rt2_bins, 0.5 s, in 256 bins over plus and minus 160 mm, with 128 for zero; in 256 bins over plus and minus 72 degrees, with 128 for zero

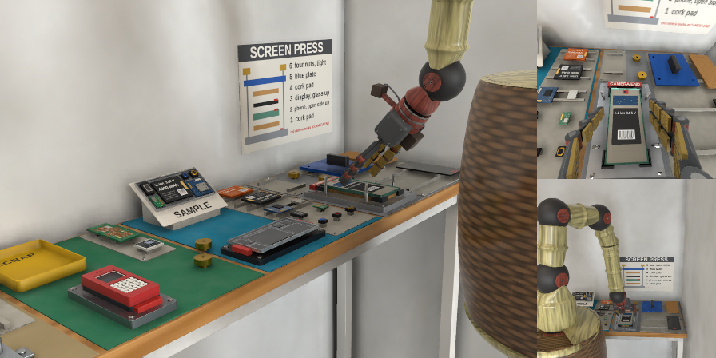R 521 -246 55, 67 -11 -74, -6 -99 10, 88. Base. Camera -94 852 366, 60 -76 -25, -79 -61 -2

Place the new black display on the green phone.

0 125 105 163 129 136 163 96 128 128 128
